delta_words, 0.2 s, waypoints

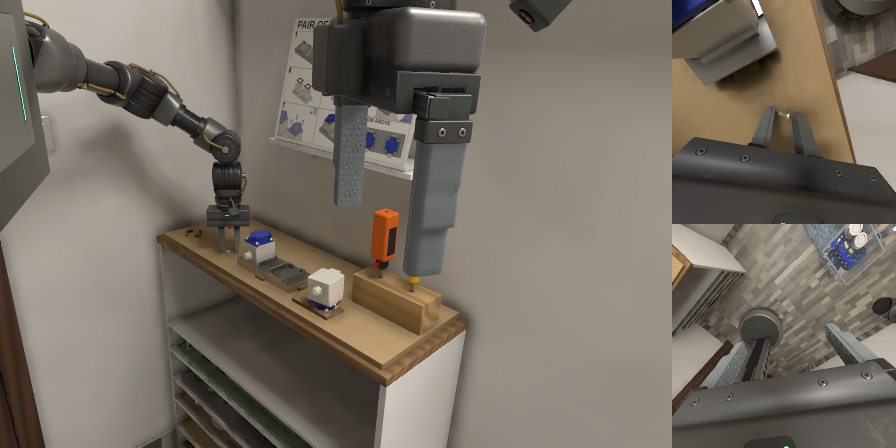R 34 103 292, 0 100 0, 32 0 -95, 110. L -269 542 1209, 0 100 0, -99 0 -14, 26. Base. Camera 570, 2 35 94, 100 -5 0

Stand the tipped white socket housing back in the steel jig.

L up 7 tipaway 0 open 5
